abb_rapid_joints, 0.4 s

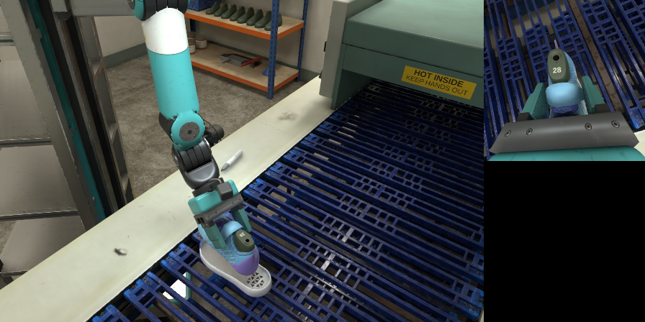R joints 68 90 86 -10 -40 -14, 468 -579 101, 38 -58 -72, -83 -55 1, 57. Torso joints 930. Camera 426 -1088 688, 10 79 -61, 99 -12 1
MoveAbsJ [67.6,90.1,86.4,-9.7,-39.7,-14.4], vmax, fine, tool0;
g_MoveTo 56.8;
Set_torso [929.7];

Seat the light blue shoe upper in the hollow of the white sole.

MoveAbsJ [70.8,94.0,76.5,-17.8,-31.2,-25.2], vmax, fine, tool0;
g_MoveTo 38.1;
